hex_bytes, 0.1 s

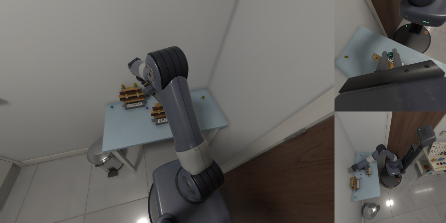R -23 504 457, 58 71 -40, -56 -1 -83, 16. Base. Head -14 53. Camera 719, 0 79 61, 100 0 0

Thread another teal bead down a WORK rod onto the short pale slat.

8387918028A5802756FFF800800800800800
